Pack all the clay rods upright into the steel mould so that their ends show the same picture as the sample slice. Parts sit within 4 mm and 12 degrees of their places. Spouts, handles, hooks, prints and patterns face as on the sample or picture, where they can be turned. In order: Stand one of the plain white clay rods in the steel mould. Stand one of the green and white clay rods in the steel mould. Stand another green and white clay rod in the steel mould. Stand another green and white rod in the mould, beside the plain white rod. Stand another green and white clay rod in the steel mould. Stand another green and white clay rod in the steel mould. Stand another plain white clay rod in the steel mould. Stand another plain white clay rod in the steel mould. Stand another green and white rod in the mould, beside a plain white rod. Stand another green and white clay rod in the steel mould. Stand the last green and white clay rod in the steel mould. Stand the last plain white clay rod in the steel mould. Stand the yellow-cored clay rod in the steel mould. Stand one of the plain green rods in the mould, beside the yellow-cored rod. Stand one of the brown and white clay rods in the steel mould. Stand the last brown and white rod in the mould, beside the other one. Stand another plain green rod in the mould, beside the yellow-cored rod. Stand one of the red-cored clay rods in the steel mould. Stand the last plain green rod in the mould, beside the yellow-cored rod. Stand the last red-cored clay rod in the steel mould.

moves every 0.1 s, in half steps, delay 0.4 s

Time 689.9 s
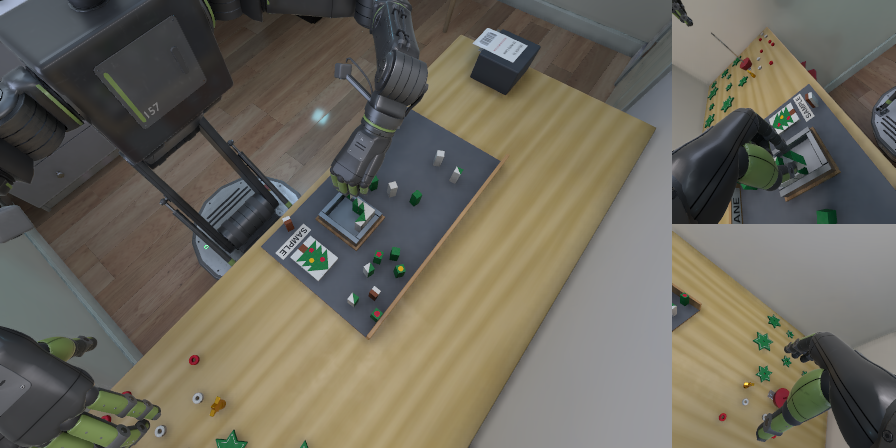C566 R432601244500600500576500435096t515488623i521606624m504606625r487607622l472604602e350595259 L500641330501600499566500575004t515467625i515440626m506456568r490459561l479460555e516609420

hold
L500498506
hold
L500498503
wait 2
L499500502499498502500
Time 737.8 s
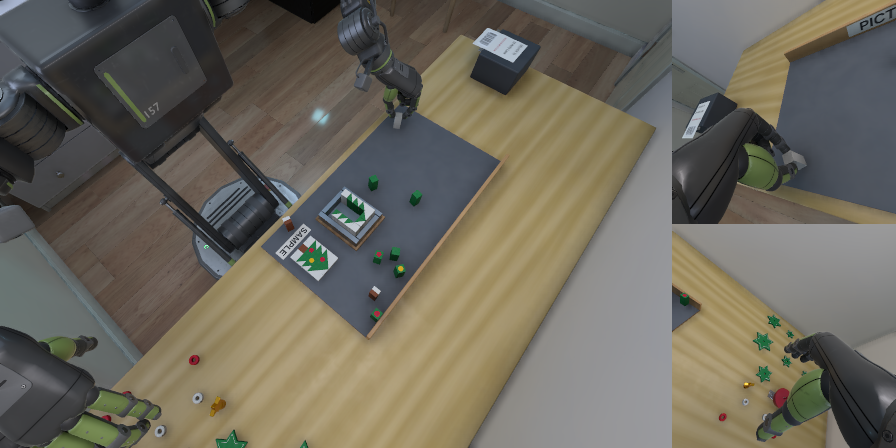C566 R432601244500600500576500435096t515488623i521606624m504606625r487607622l472604602e351596259 L531655387501600501401501512004t515467625i515439626m507456574r490460565l478461559e502593466

L454464434500470500500e541450392
L448470423502470501500e537450373
L445474417502468501500e528458365
L442480418499468502500e515466364
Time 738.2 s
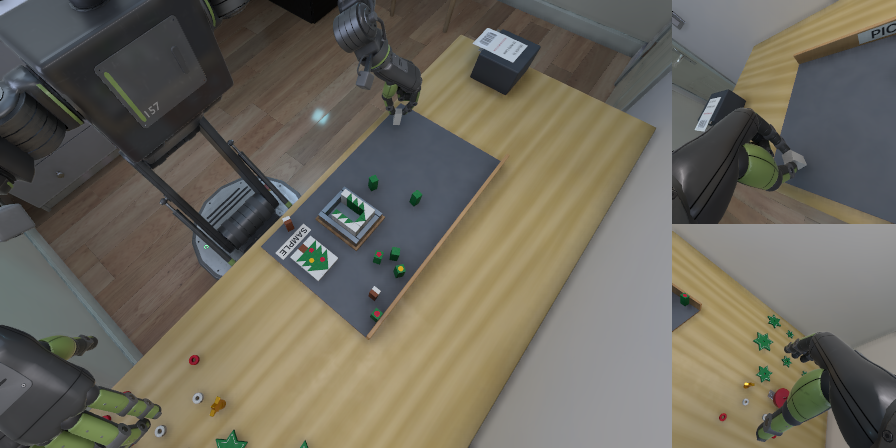C566 R432601244500600500576500435096t515488623i521606624m504606625r487607622l472604602e351596259 L528647381501600501400501495004t515466624i516439625m507456569r490459562l479460556e508587455

L442482418500470500500e498456365
L442484418500470500500e481448367
L443486416500470500500e467452370
L443490416497470500500e455456376
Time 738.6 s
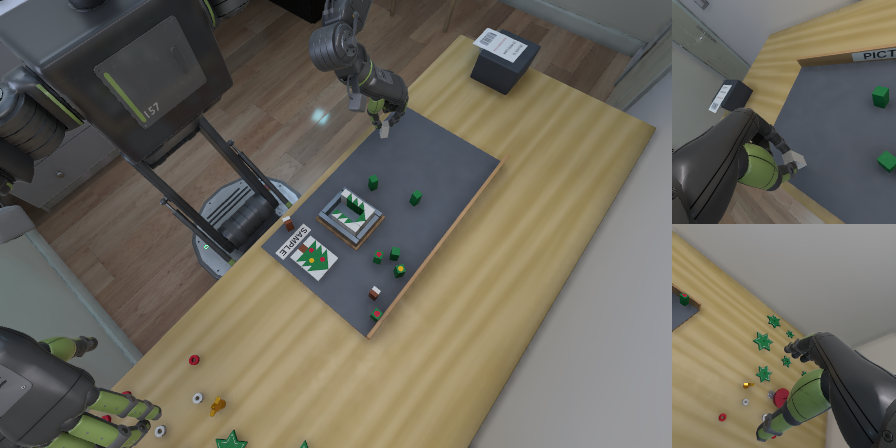C566 R432602244500600500576500435096t515488623i521606624m504606625r487607622l472604602e351596259 L516642363500600501404500472004t515467625i516439625m507456568r490459561l479460555e514578427

L443492416497470500500e445462383
L445496420499470502500e440476392
L450500427499470502500e447498406
L459502440500470500500
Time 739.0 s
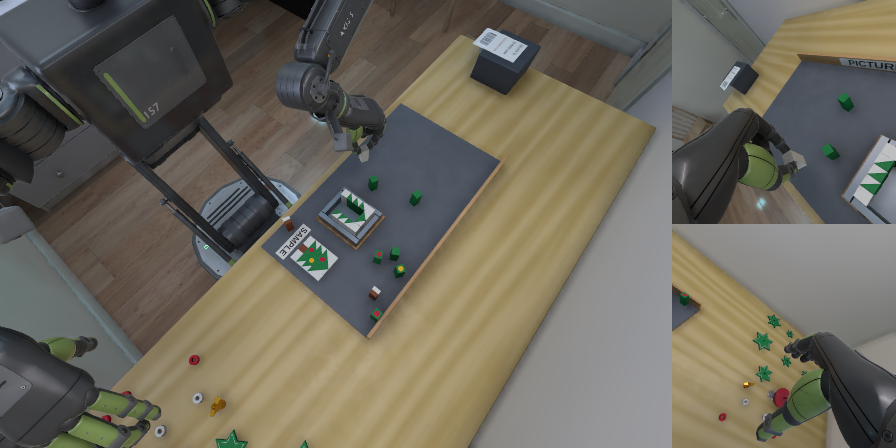C566 R432602244500600500576500435096t515488623i521606624m504606625r487607622l472604602e351596259 L503640344500600501413501451004t515467625i516439625m507456568r490459561l479460555e507567399

L470506455500472500500
L481508473497478500500
L489508488497486500500
hold
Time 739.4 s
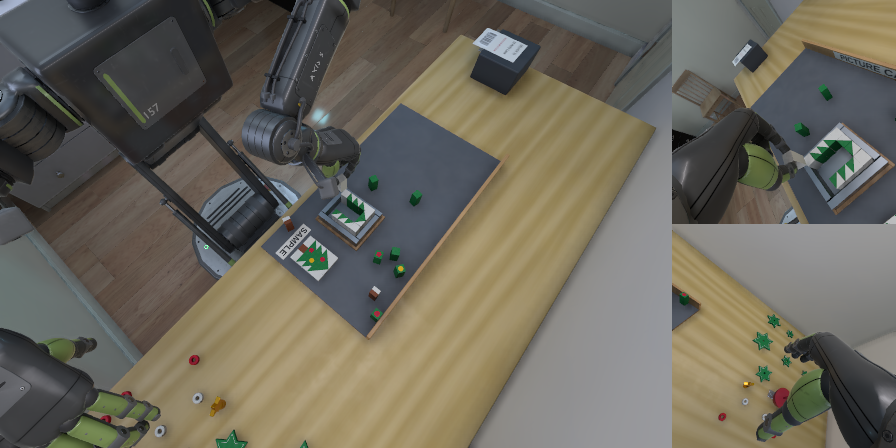C566 R431602244500600500576500435096t515488623i521606624m504606625r487607622l472604602e351596259 L493640329500600501425500434004t515467625i516440625m507456568r490459561l479460555e496566378

L497500503
hold
hold
hold
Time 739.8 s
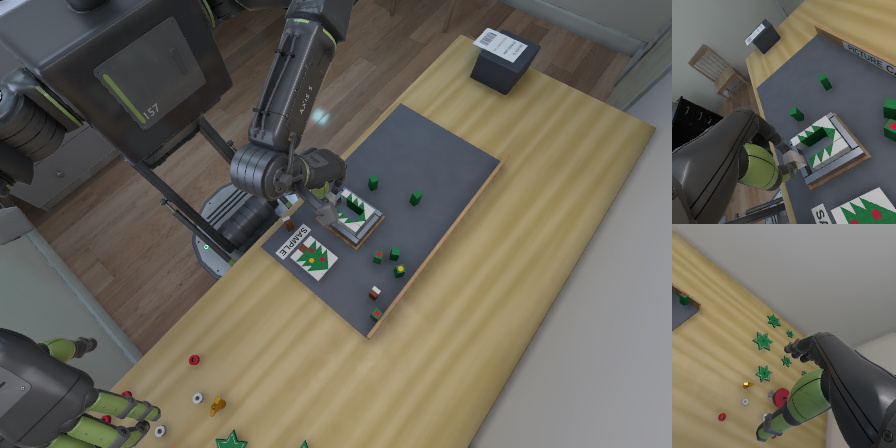C566 R432602244500600500576500435096t515488623i521606624m504606625r487607622l472604602e351596259 L489641324500600500435500424004t515467625i516440625m507456568r490459561l479460555e493569373

hold
L502498504500498500500t501494498r500500499
hold
hold
hold
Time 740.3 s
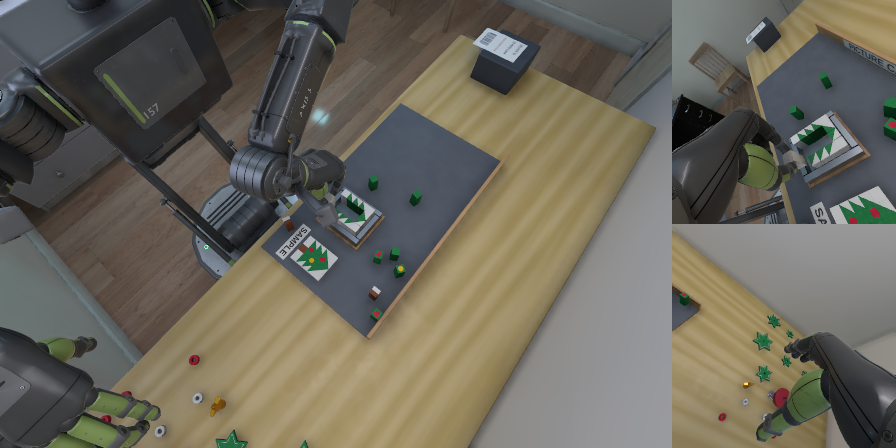C566 R432602244500600500576500435096t515488623i521606624m504606625r487607622l472604602e351596259 L489641324500600500435500424004t515467625i516440625m507456568r490459561l479460555e493569373

L499500502
L497504500501498498500
L497510500
L499516502
L502518501
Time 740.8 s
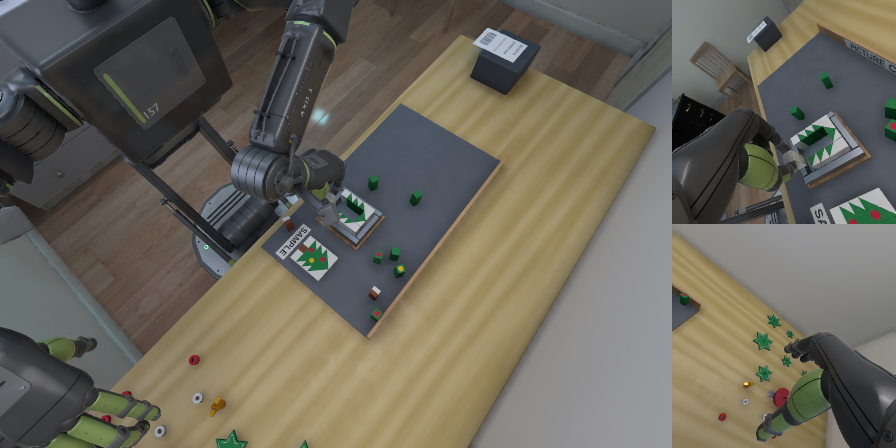C566 R432602244500600500576500435096t515488623i521606624m504606625r487607622l472604602e351596259 L490641324500600500435500424004t515466624i516439625m507456568r490459560l479460555e493569373

L502518501
L500518500
L500518500498500499500
L499518502
